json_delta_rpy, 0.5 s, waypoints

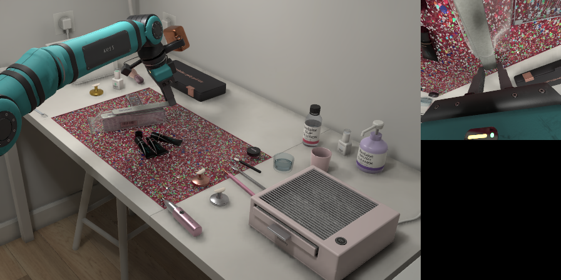R 1073 362 63, 30 -9 -95, 30 95 0, 28. Camera 256 -743 722, 57 65 -50, 76 -65 2

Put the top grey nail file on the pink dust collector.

{"arm": {"position": {"x": 70.8, "y": -21.6, "z": 17.8}, "rotation": {"roll": -2.0, "pitch": -5.3, "yaw": 0.1}, "grip": 0.20}}
